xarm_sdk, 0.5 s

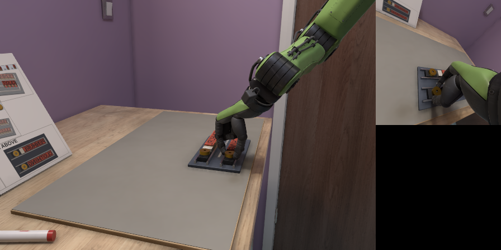R 280 -442 44, 0 0 -100, -12 -99 0, 13, tips 14 27 124, 16 64 125, 7 45 63, -10 42 56. Base. Camera 847 -32 320, -69 -67 -29, -70 72 0
arm.set_servo_cartesian([280.1, -442.3, 43.8, 179.9, -0.1, -6.9])
arm.set_gripper_position(113)
arm.move_thumb(13.9, 26.9, 124.1)
arm.move_index(15.9, 64.4, 124.8)
arm.move_middle(6.8, 44.8, 62.7)
arm.move_ring(-10.1, 42.5, 55.9)
base.move(0.0, 0.0, 0.0)

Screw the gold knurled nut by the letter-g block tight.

arm.set_servo_cartesian([280.3, -442.1, 43.6, 179.6, -0.4, 42.3])
arm.set_gripper_position(149)
arm.move_thumb(13.1, 24.4, 124.0)
arm.move_index(15.8, 67.6, 124.8)
arm.move_middle(6.8, 44.3, 65.7)
arm.move_ring(-10.1, 41.5, 58.5)
